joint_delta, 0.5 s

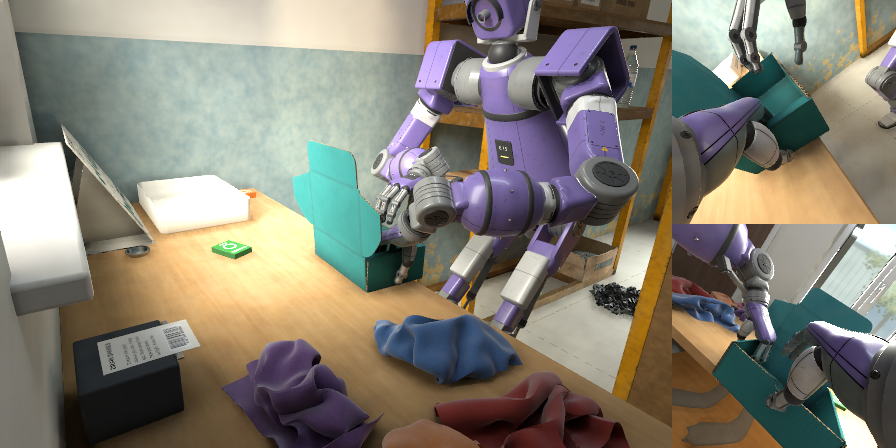R joints 47 29 -66 131 -28 -68 59, 427 25 836, 50 18 -85, 80 28 53, 68, tips 15 6 125, 21 87 125, 4 90 125, -13 86 122. L joints 74 38 -54 83 89 -70 -65, 501 121 759, 0 -2 -100, 3 100 -2, 5, tips 16 -37 123, 21 -58 124, 4 -58 124, -12 -58 121. Torso joints 385. Base. Camera 1041 740 1155, -50 -80 -33, -85 53 2

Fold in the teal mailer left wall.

R498446443386362692571482t500509500i500493500m500491500r500492500 L497498498494498502496495t500494498i500504499m500502499r500502499 B500500500
